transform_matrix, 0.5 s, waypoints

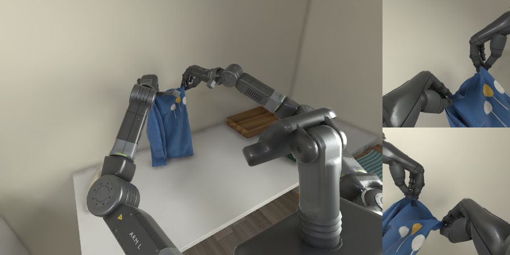R 805 -73 348, 60 34 -72, 63 36 69, 0, tips 14 36 125, 21 51 126, 3 51 128, -13 47 121, -28 49 110. L 800 60 348, 63 -27 -72, -67 29 -69, 0, tips 15 -40 125, 21 -54 127, 3 -53 126, -12 -47 122, -28 -49 110. Base. Camera -15 298 675, 77 -37 -51, -46 -89 -5
right matrix: -0.496 0.629 0.599 0.805 0.868 0.360 0.342 -0.073 0.000 0.689 -0.724 0.348; gripper: 0.000; thumb: 0.014 0.036 0.125; index: 0.021 0.051 0.126; middle: 0.003 0.051 0.128; ring: -0.013 0.047 0.121; little: -0.028 0.049 0.110
left matrix: -0.395 -0.665 0.634 0.800 -0.919 0.286 -0.272 0.060 -0.001 -0.690 -0.724 0.348; gripper: 0.000; thumb: 0.015 -0.040 0.125; index: 0.021 -0.054 0.127; middle: 0.003 -0.053 0.126; ring: -0.012 -0.047 0.122; little: -0.028 -0.049 0.110
base: 0.000 0.000 0.000

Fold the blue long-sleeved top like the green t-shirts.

right matrix: -0.495 0.667 0.556 0.771 0.869 0.380 0.318 -0.075 0.001 0.641 -0.768 0.300; gripper: 0.001; thumb: 0.020 0.077 0.104; index: 0.019 0.029 0.115; middle: 0.005 0.036 0.119
left matrix: -0.392 -0.707 0.588 0.768 -0.920 0.301 -0.252 0.058 0.001 -0.640 -0.768 0.300; thumb: 0.020 -0.079 0.104; index: 0.019 -0.030 0.115; middle: 0.005 -0.040 0.120
